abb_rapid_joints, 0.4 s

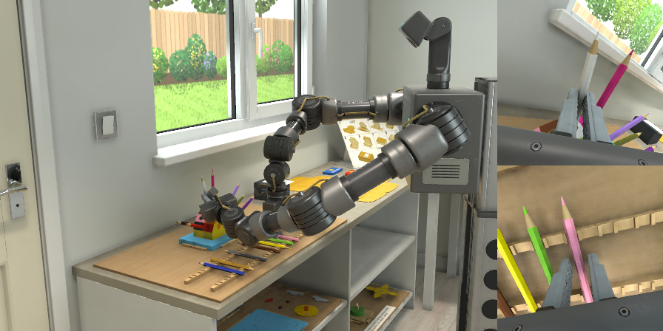R joints 91 -2 -114 79 -66 5 14, 522 -16 31, 0 0 -100, -38 -92 0, 22. L joints 58 15 -86 55 25 19 -96, 752 -4 155, 62 -77 15, -78 -57 25, 9. Torso joints 670. Base. Camera 284 1664 614, 19 -96 -20, -98 -19 -2
T_ROB_R: MoveAbsJ [90.7,-1.8,-114.4,79.2,-66.2,5.1,14.4], vmax, fine, tool0;
T_ROB_R: g_MoveTo 21.6;
T_ROB_L: MoveAbsJ [57.5,14.5,-85.9,54.6,24.9,19.1,-96.0], vmax, fine, tool0;
T_ROB_L: g_MoveTo 8.6;
Set_torso [670.0];
Set_base [0.0,0.0,0.0];

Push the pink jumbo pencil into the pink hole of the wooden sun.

T_ROB_R: MoveAbsJ [90.6,-1.9,-114.4,79.2,-66.2,5.0,14.4], vmax, fine, tool0;
T_ROB_R: g_MoveTo 0.0;
T_ROB_L: MoveAbsJ [57.5,14.4,-86.1,54.2,24.5,19.4,-95.9], vmax, fine, tool0;
T_ROB_L: g_MoveTo 21.6;
